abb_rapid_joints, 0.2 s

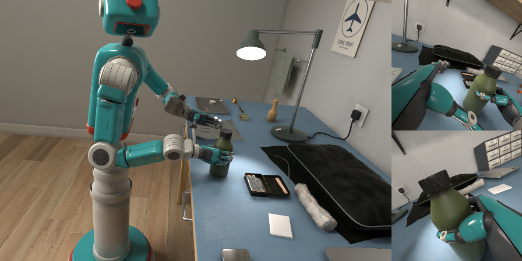R joints -4 12 14 122 39 -34 56, 383 -185 82, 68 69 -25, 72 -70 5, 50, tips 11 4 82, 13 65 83, 3 63 83, -9 64 81, -19 63 71. L joints 50 26 -78 122 -22 -54 146, 336 -94 119, 25 -94 -24, -97 -24 -6, 63, tips 10 25 70, 14 -88 70, 3 -88 71, -8 -88 68, -21 -83 54. Torso joints 261. Camera 202 -912 481, 11 90 -42, 99 -6 12
T_ROB_R: MoveAbsJ [-4.2,11.9,14.2,121.9,39.4,-34.2,56.4], vmax, fine, tool0;
T_ROB_R: g_MoveTo 50.3;
T_ROB_R: Set_thumb [11.2,3.8,82.3];
T_ROB_R: Set_index [12.6,65.0,82.8];
T_ROB_R: Set_middle [2.6,63.0,83.1];
T_ROB_R: Set_ring [-8.9,64.2,80.7];
T_ROB_R: Set_little [-18.6,62.9,70.6];
T_ROB_L: MoveAbsJ [49.9,25.5,-78.3,122.4,-21.7,-53.9,146.4], vmax, fine, tool0;
T_ROB_L: g_MoveTo 63.4;
T_ROB_L: Set_thumb [9.6,24.8,69.9];
T_ROB_L: Set_index [14.0,-87.6,70.2];
T_ROB_L: Set_middle [2.5,-87.7,70.7];
T_ROB_L: Set_ring [-8.3,-87.8,68.1];
T_ROB_L: Set_little [-20.5,-83.2,53.9];
Set_torso [260.5];

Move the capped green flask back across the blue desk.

T_ROB_R: g_MoveTo 35.7;
T_ROB_R: Set_thumb [14.5,50.3,63.1];
T_ROB_R: Set_index [12.7,37.0,82.6];
T_ROB_R: Set_middle [2.9,48.5,81.3];
T_ROB_R: Set_ring [-7.5,56.7,81.4];
T_ROB_R: Set_little [-18.5,60.7,71.2];
T_ROB_L: Set_thumb [9.7,25.1,69.7];
T_ROB_L: Set_middle [2.5,-88.1,70.5];
T_ROB_L: Set_ring [-8.2,-87.8,68.0];
T_ROB_L: Set_little [-21.1,-83.6,54.2];
